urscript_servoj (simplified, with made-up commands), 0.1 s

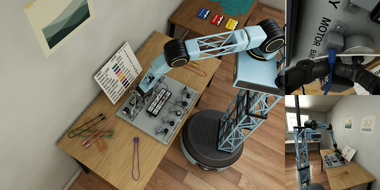R joints -28 87 -13 79 -31 29 53, 689 74 77, 2 -49 -87, 100 4 0, 5, tips 0 -16 158, 30 123 159, 0 12 161, -30 122 159. Torso joints 943. Base. Camera 468 1057 1657, 13 -51 -85, -97 -26 0
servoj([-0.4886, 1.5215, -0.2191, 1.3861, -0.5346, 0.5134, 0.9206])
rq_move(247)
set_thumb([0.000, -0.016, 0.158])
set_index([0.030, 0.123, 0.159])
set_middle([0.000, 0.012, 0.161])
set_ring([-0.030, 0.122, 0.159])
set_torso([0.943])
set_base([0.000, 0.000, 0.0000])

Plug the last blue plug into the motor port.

servoj([-0.4859, 1.5309, -0.2167, 1.3734, -0.5333, 0.5179, 0.9177])
rq_move(255)
set_thumb([0.000, 0.000, 0.148])
set_index([0.030, 0.115, 0.165])
set_middle([0.000, -0.014, 0.143])
set_ring([-0.030, 0.114, 0.165])
set_base([0.000, 0.000, 0.0001])
